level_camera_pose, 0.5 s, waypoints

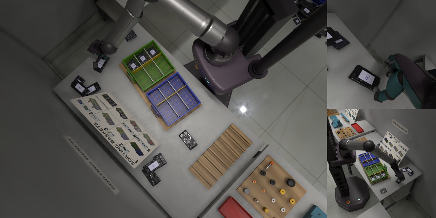R -360 1150 493, 0 100 0, -88 0 47, 41, tips 15 9 117, 15 86 118, 7 43 74, -10 40 66, -21 39 59. Base. Camera 1972, 0 99 16, 100 0 0
R410787373500600500412500547041t500500500i500500500m500500500r500500500l500500500 B500500500

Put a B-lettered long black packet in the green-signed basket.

R407797365500600500412500547040m500501499r500500499l500500499
